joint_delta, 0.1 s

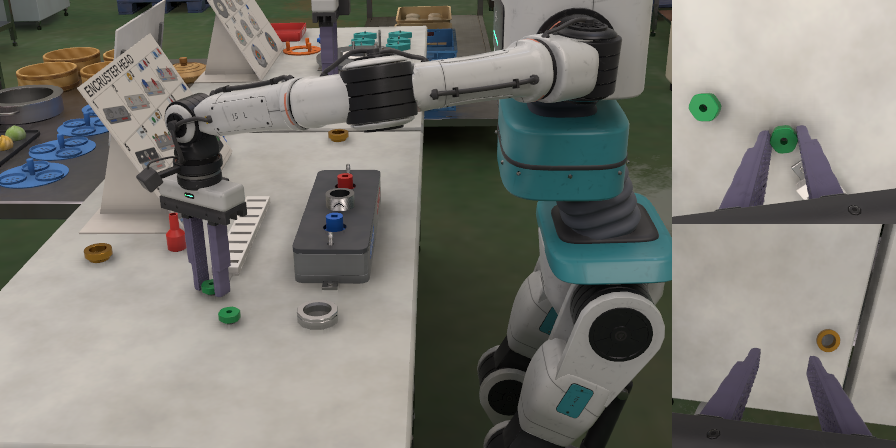R joints 95 62 -79 97 -86 105 -144, 460 -350 173, 0 0 -100, 0 -100 0, 55. L joints 93 35 -108 65 99 -77 89, 580 283 17, 0 0 -100, 87 -50 0, 31. Torso joints 360. Base. Camera 249 1441 633, 11 -91 -41, -99 -10 -4

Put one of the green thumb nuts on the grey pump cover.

R499501500501500499500500 L526502493526510488520492 T501 B500500500
